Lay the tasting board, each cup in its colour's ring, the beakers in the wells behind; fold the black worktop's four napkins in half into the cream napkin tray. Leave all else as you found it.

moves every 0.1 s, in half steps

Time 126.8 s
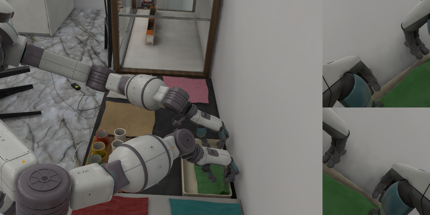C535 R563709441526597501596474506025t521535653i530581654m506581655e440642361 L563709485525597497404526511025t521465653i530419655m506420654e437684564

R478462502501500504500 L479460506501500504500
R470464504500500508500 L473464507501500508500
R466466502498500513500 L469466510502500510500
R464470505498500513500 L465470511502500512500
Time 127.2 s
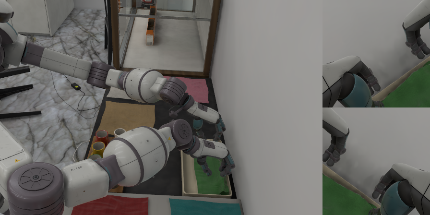C535 R557701441521598501598479506025t521535653i530581654m506581655e437639359 L557701486521598498403521511025t521465653i530419655m506420654e438682567

R466472504500500510500 L468474512502500510500
R470476504500500508500 L473476509500500508500
R476478500499500506500 L479478506500500508500
R482484503 L483484505
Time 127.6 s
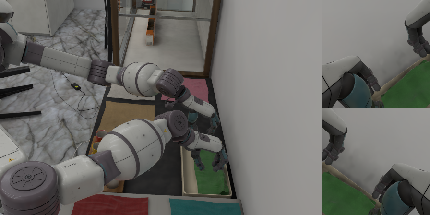C535 R550696442516599500599485506025t521535653i530581654m506581655e435636357 L550696488515599498402515511025t521465653i530419655m506420654e438680570

R490492502501500504500 L490492502
L498498500500500502500
L502500500
hold
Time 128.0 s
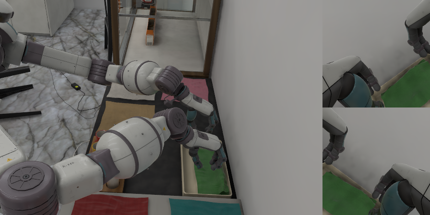C535 R549695442514599501599486506025t521535653i530581654m506581655e435636357 L549695489514599498402514511025t521465653i530419655m506420654e438680570

hold
hold
R492500512t500497500i500503500m500503500 L492500512t500503500i500497500m500497500e497496517
R484500525t500493500i500507501m500507500 L484500525t500507500i500494500m500493500e493500530
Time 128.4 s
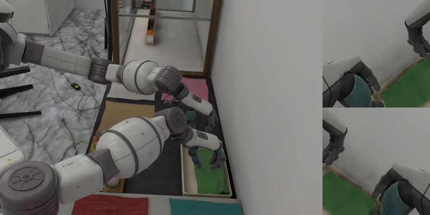C535 R548695443514599501599486506029t521534653i530583654m506583655e435636357 L548695490514599499402514511028t521466653i530417655m506418654e438679572

R477498541t500490500i500509500m500510500 L477498541500500502500t500510500i500491500m500490500
R471498552498500502500t500489500i500510500m500510500e517492517 L471498552t500511500i500490500m500489500
R463496566499500504500t500489500i500511500m500510500e522490522 L465496565501500504500t500511500i500489500m500489500
R457496575t500489500i500511500m500511500e525494526 L459498575t500511500i500489500m500490500
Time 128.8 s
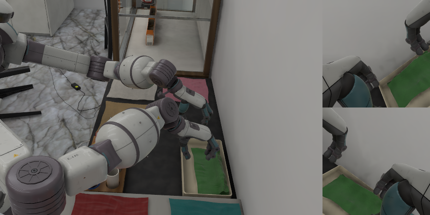C535 R541694456512599501599488506055t521520654i530596655m506596655e438635360 L542695502512599499401512511055t521480654i530404655m506404655e434682582

R454496580501500504500t500489500i500511500m500511500e528496531 L456496579501500504500t500511500i500489500m500490500
R454496580499500504500t500489500i500511500m500511500e531496535 L456496581501500504500t500511500i500489500m500489500
R454496580499500504500t500489500i500511500m500511500e534494540 L454496582499500506500t500511500i500489500m500489500
R452500580499500504500e534496540 L454502582t500508500
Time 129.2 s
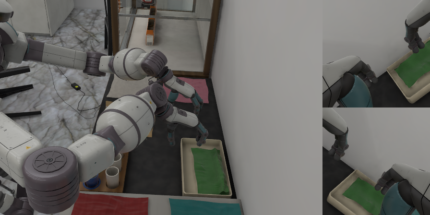C535 R531694473510599500599490506083t521507654i530610655m506610655e445634367 L531694519510599499401510511083t521493654i530390655m506390655e426684598

R454496580501500504500e532496541 L456496581501500504500m500496500
R452498580501500504500e532496543 L454496580501500506500
R449496577501500504500e534494549 L452494578
R443502574499500506500e534498551 L445502575501500506500
